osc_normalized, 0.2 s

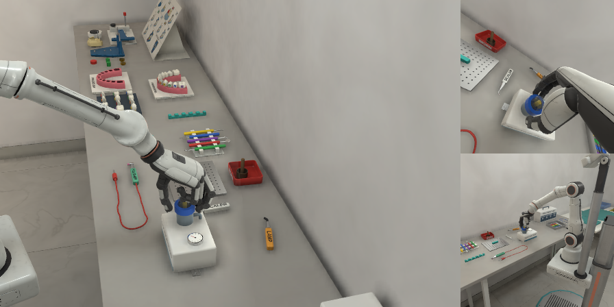R 595 -128 128, -1 -1 -100, 92 -40 -1, 61, tips 21 25 177, 34 108 178, 9 108 178, -14 58 94, -31 56 85. Base. Camera 40 -1182 1028, 47 71 -52, 84 -54 3

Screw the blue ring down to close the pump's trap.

[0.002, -0.002, 0.004, -0.002, 0.006, 0.176, 0.10, 0.000, 0.000, 0.000, 0.000, 0.000, 0.000, 0.000, 0.000, 0.000, 0.000, 0.000, 0.000, 0.000, 0.000, 0.000, 0.000, 0.000, 0.000]
